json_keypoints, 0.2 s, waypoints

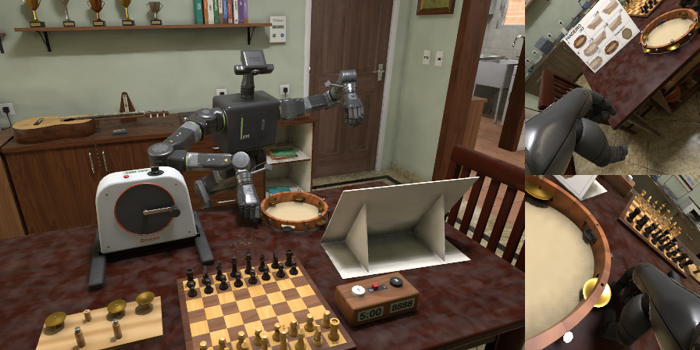R 522 -248 770, 0 0 -100, 96 -27 0, 13, tips 17 26 106, 17 66 108, 6 43 74, -9 40 66, -21 39 59. L 344 382 1010, 0 0 -100, -91 42 0, 52, tips 15 -14 124, 21 -80 126, 4 -80 125, -13 -81 122, -28 -83 109. Base. Camera 1564 -830 1450, -79 48 -38, 52 85 -2
{"right": {"points": [521.3, -248.0, 890.3, 505.6, -243.3, 770.3, 537.6, -252.4, 770.4], "thumb": [16.9, 26.4, 106.3], "index": [17.3, 66.1, 107.6], "middle": [6.4, 43.3, 74.2], "ring": [-9.5, 39.9, 65.5], "little": [-21.0, 39.0, 59.3]}, "left": {"points": [343.1, 382.6, 1130.1, 311.2, 397.5, 1009.9, 376.0, 367.2, 1010.3], "thumb": [14.8, -13.5, 124.2], "index": [20.6, -80.0, 125.5], "middle": [4.3, -80.1, 125.0], "ring": [-12.8, -80.5, 121.8], "little": [-27.7, -82.8, 109.1]}, "base": [0.0, 0.0, 0.000]}

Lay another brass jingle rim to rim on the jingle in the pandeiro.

{"right": {"points": [524.0, -239.7, 889.6, 508.6, -234.7, 769.6, 540.1, -244.0, 769.7], "thumb": [17.0, 26.5, 106.3], "index": [17.3, 67.3, 108.1], "middle": [6.4, 43.3, 74.6], "ring": [-9.5, 39.9, 66.5], "little": [-21.2, 39.2, 59.3]}, "left": {"points": [343.1, 382.6, 1130.0, 311.3, 397.6, 1009.8, 376.3, 367.2, 1010.2], "thumb": [14.9, -13.3, 124.2], "index": [20.6, -80.2, 125.5], "ring": [-12.8, -80.7, 121.8], "little": [-27.6, -83.0, 109.0]}, "base": [0.2, 0.6, 0.000]}
